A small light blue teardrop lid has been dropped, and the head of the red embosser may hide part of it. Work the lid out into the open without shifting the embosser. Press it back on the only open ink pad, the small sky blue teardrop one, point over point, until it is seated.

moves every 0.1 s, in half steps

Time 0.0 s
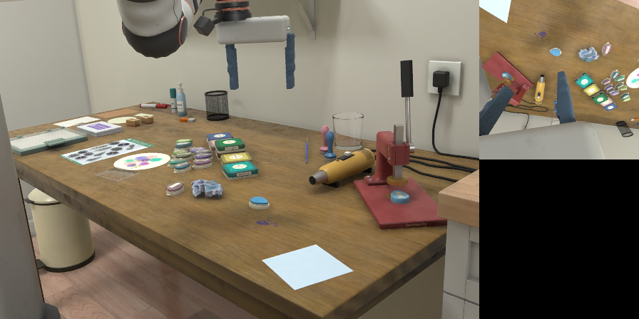C518 R497543490500600500404500529096e471509433

R498498498
R511498495504498498500
R529494491508492497500
R552490483512488497500
R575488478519484496500
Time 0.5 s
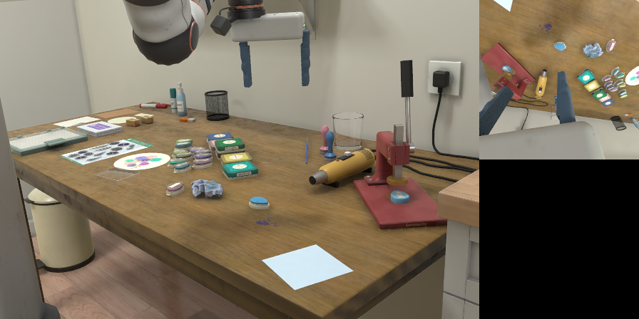C518 R506541488501600508402500522096e475512430

R589488473523480494500
R598484470525478495500
R600484471525480497500
R598484470523482496500
R598486470520482498500
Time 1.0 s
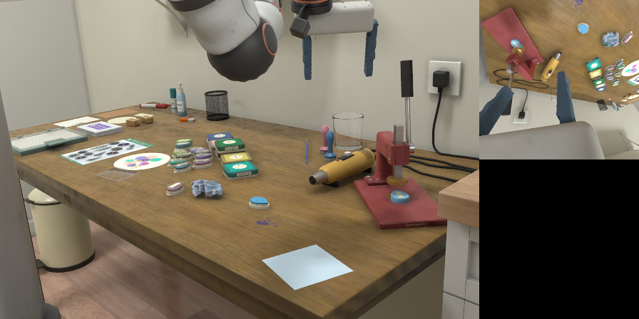C518 R534538481501596529400500502096e500517414

R596488470520484498500
R588490471516488500500
R577494474510492499500
R558502480506498499500
R536508488
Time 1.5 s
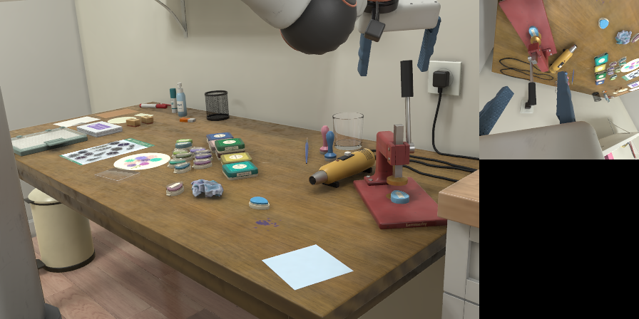C518 R555537474497592539400500493096e521508398

R517506496
R504502498
hold
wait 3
R496498500
R494498499
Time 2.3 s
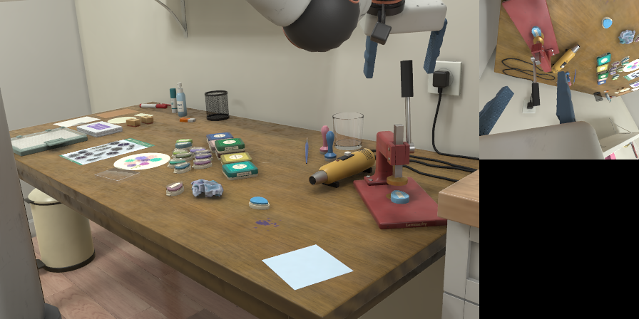C518 R556538474498592539400500494096e522507397

hold
hold
hold
R498502500
R498510500e502508502
R498520500e502520500
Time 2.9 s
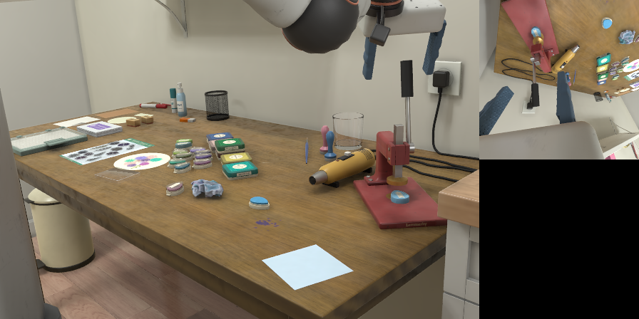C518 R556538474498592539400500494096e522508397

R498528500e502530500
R498536500e502536500
R498544500e500540500
R496548498e498542500
R496542498e500540500
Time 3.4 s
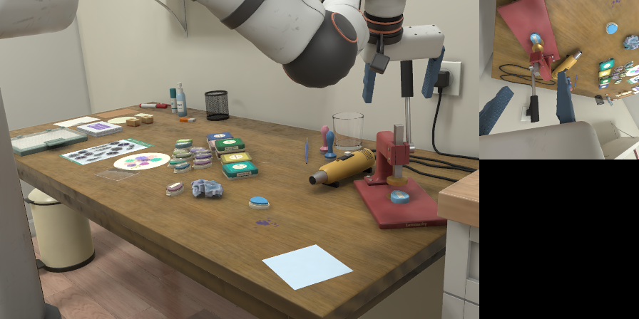C518 R556549474498592539400500494096e522518397

R498538500e502538500
R498538500e502538500
R498540500e502538500
R498536500e502538500
R498538500e502538500
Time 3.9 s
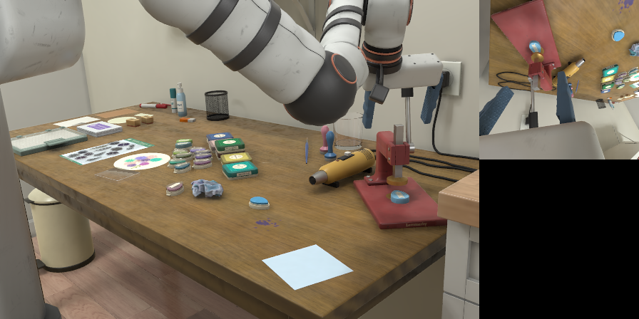C518 R556561474498592539400500494096e522530397

R496538498e502538500
R496536498e502538500
R498536500e502538500
R498536500e502538500
R498538500e502538500
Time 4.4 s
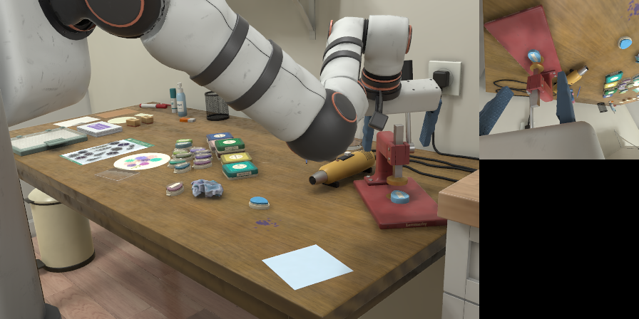C518 R556572474498592539400500494096e522541397

R498540500e502538500
R498538500e500538500
R498538498e502538500
R498538498e502538500
R498538500e502538500
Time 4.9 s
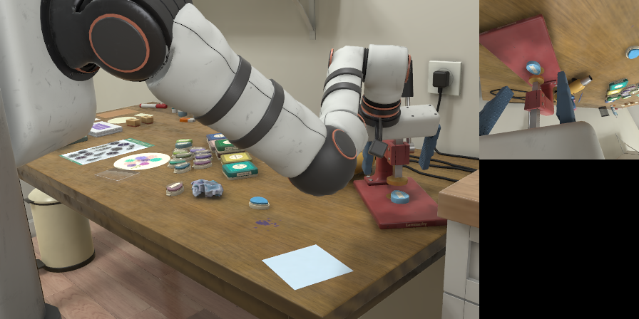C518 R556583474498592539400500494096e522551397

R498536500e502538500
R498538500e502538500
R498534500e502538500
R498526500e504536500
R498516500e504524500
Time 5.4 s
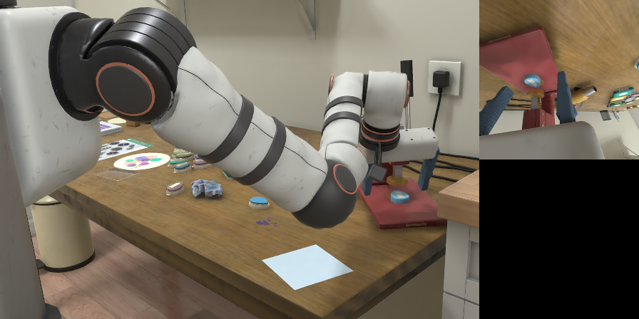C518 R556593474498592539400500494096e522562397

R498506500e502510500
hold
hold
hold
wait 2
R497504510500502500500
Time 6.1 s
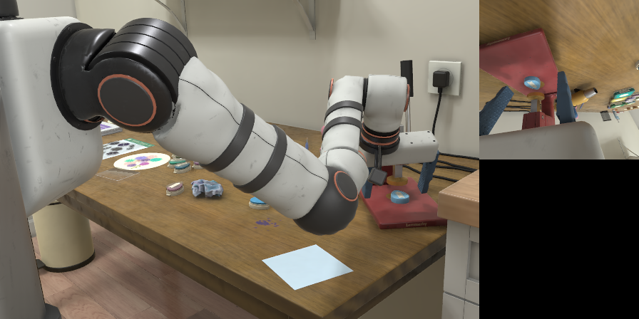C518 R556594474498592539400500494096e522563397

R494508521500504500500
R493514529500508500500
R495518530500510500500
R496520522
R498518514500502500500
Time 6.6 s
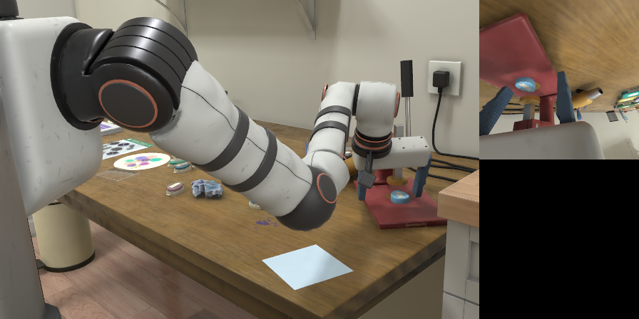C518 R555598481499592539400500499096e517566406

R499510506500502500500
R500506500
hold
hold
R498500500500500500460
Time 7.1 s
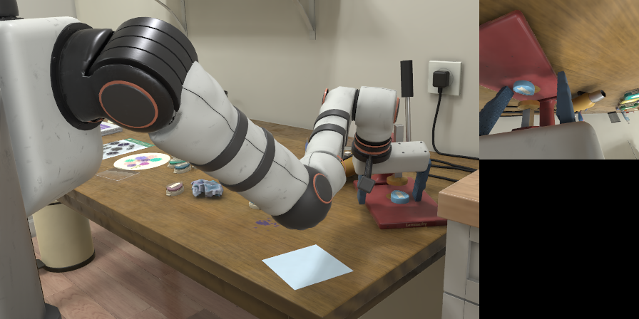C518 R555600482500592539400500500096e516566407

R498500500500500500460
R498498500500500500460
R498498500500500498460
R498498500500500498466
R498498500500500500500
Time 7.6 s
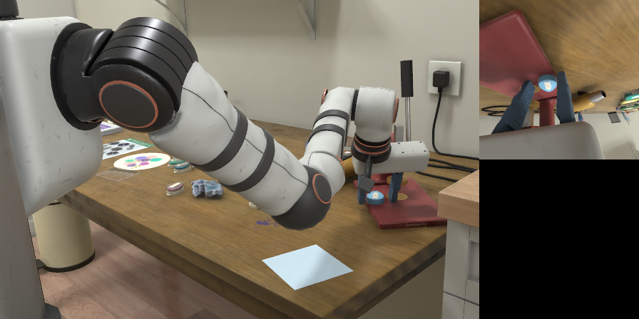C518 R555600482500592539400500500041e516566407

hold
hold
R498498498500500500507
hold
hold
hold
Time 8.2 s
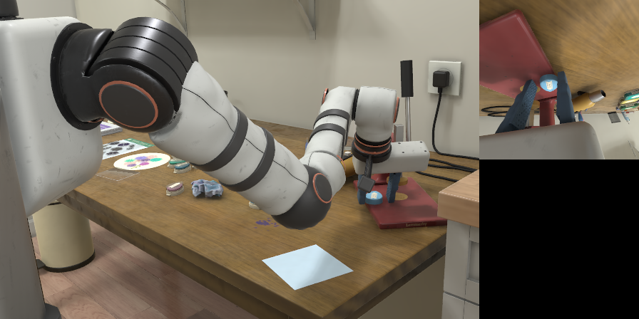C518 R555600482500592539400500500046e516566407

R498500500
hold
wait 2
R497498506498506500500
R499498512496514500500
R499498512494522501500
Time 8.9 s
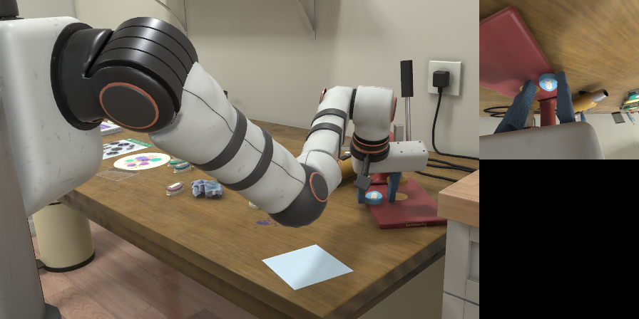C518 R555600483501593538400499504046e514566410

R499498510490526501500
R501498508490528501500
R501500506492528499500
R502500504494518499500
R502500502496508500500
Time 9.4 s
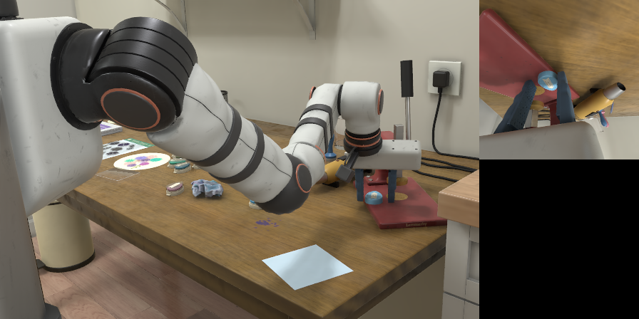C518 R556600486509595529404500528046e510564418

R502500500498504500500
hold
hold
R498498498500500500484
hold
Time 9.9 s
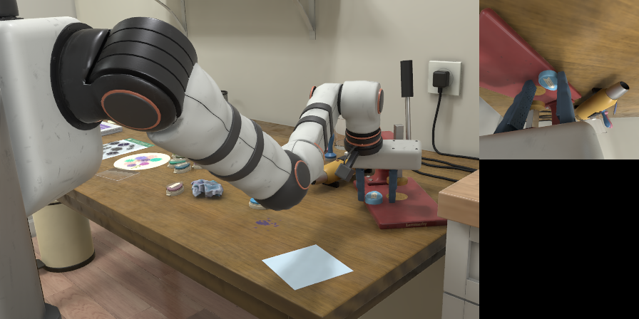C518 R557601486509596528405500530044e510564419

R498498500
hold
hold
hold
R493494493500500500495
R487488489
